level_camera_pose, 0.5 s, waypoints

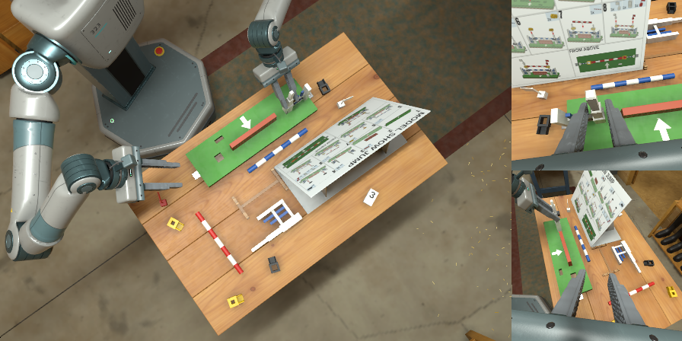R -204 1139 151, 64 77 9, 14 0 -99, 41. L 113 1348 417, 34 82 -47, -81 0 -58, 31. Base. Camera 2292, 0 99 14, 100 -1 0
R449785288564577509514500401041 L528837354534582453419500442031 B500500500

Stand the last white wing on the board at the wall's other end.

R477812265569567527536500407041 L512805383530580448413500451031
